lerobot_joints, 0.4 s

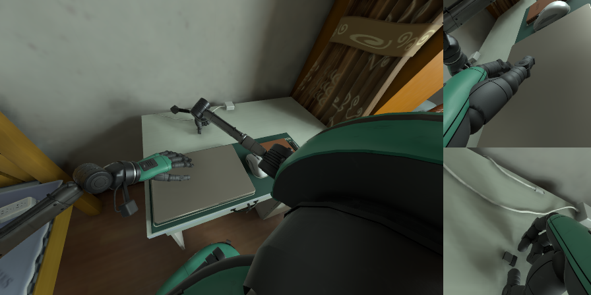R joints 36 33 -22 82 8 -76 56, 604 -369 752, 0 -1 -100, 76 -65 0, 14, tips 17 26 107, 17 67 108, 6 43 74, -10 40 66, -21 39 60. L joints 62 29 -78 102 77 -40 -25, 404 -118 803, 2 -27 -96, -7 96 -27, 24, tips 69 -88 87, 31 -123 114, 6 -131 121, -20 -123 115, -44 -104 100. Torso joints 222. Base. Head -40 42. Camera 128 -54 1269, 46 -47 -75, -63 -77 10
{"right_j1.pos": 35.7, "right_j2.pos": 32.7, "right_j3.pos": -21.8, "right_j4.pos": 81.7, "right_j5.pos": 8.0, "right_j6.pos": -76.0, "right_j7.pos": 55.6, "right_grip.pos": 15, "right_thumb_x.pos": 17.0, "right_thumb_y.pos": 26.4, "right_thumb_z.pos": 106.6, "right_index_x.pos": 17.1, "right_index_y.pos": 67.4, "right_index_z.pos": 107.9, "right_middle_x.pos": 6.3, "right_middle_y.pos": 43.5, "right_middle_z.pos": 73.8, "right_ring_x.pos": -9.9, "right_ring_y.pos": 40.1, "right_ring_z.pos": 65.7, "right_little_x.pos": -21.4, "right_little_y.pos": 38.7, "right_little_z.pos": 59.8, "left_j1.pos": 61.5, "left_j2.pos": 28.7, "left_j3.pos": -78.0, "left_j4.pos": 102.1, "left_j5.pos": 77.2, "left_j6.pos": -39.8, "left_j7.pos": -25.4, "left_grip.pos": 25, "left_thumb_x.pos": 68.8, "left_thumb_y.pos": -87.7, "left_thumb_z.pos": 86.6, "left_index_x.pos": 31.0, "left_index_y.pos": -123.0, "left_index_z.pos": 114.1, "left_middle_x.pos": 5.7, "left_middle_y.pos": -131.0, "left_middle_z.pos": 120.6, "left_ring_x.pos": -20.2, "left_ring_y.pos": -123.2, "left_ring_z.pos": 115.2, "left_little_x.pos": -44.3, "left_little_y.pos": -104.3, "left_little_z.pos": 99.6, "t1.pos": 221.6, "forward.pos": 0.0, "left.pos": 0.0, "turn_left.pos": 0.0, "pan.pos": -39.8, "tilt.pos": 42.2}

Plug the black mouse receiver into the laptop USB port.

{"right_j1.pos": 35.3, "right_j2.pos": 32.4, "right_j3.pos": -22.0, "right_j4.pos": 80.9, "right_j5.pos": 7.6, "right_j6.pos": -74.9, "right_j7.pos": 55.9, "right_grip.pos": 15, "right_thumb_x.pos": 16.9, "right_thumb_y.pos": 26.5, "right_thumb_z.pos": 106.6, "right_index_x.pos": 16.9, "right_index_y.pos": 67.1, "right_index_z.pos": 107.7, "right_middle_x.pos": 6.3, "right_middle_y.pos": 43.6, "right_middle_z.pos": 73.3, "right_ring_x.pos": -9.9, "right_ring_y.pos": 40.0, "right_ring_z.pos": 65.4, "right_little_x.pos": -21.2, "right_little_y.pos": 38.8, "right_little_z.pos": 60.0, "left_j1.pos": 61.5, "left_j2.pos": 28.6, "left_j3.pos": -78.0, "left_j4.pos": 102.0, "left_j5.pos": 77.2, "left_j6.pos": -39.8, "left_j7.pos": -25.4, "left_grip.pos": 25, "left_thumb_x.pos": 68.7, "left_thumb_y.pos": -88.1, "left_thumb_z.pos": 86.8, "left_index_x.pos": 30.9, "left_index_y.pos": -122.8, "left_index_z.pos": 114.2, "left_middle_x.pos": 5.6, "left_middle_y.pos": -130.5, "left_middle_z.pos": 120.7, "left_ring_x.pos": -20.3, "left_ring_y.pos": -123.4, "left_ring_z.pos": 115.1, "left_little_x.pos": -44.6, "left_little_y.pos": -104.0, "left_little_z.pos": 100.1, "t1.pos": 221.6, "forward.pos": 0.0, "left.pos": 0.0, "turn_left.pos": 0.0, "pan.pos": -39.8, "tilt.pos": 42.2}
